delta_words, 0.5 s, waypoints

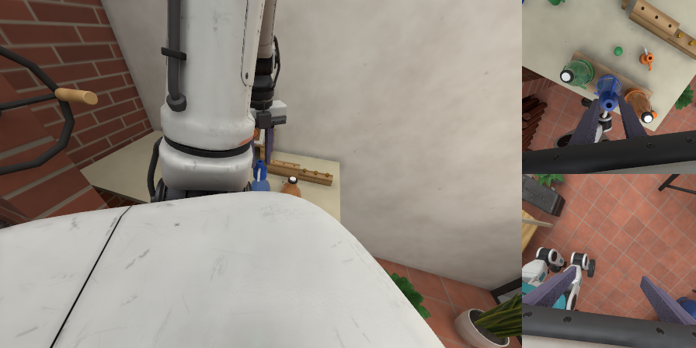R 257 233 -395, 0 100 0, 19 0 -98, 128. L -3 298 438, 0 100 0, 95 0 31, 36. Base. Head 79 38. Camera 532, 0 62 78, 100 0 0

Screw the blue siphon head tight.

R right 0 L up 2 ccw 34 B500500500
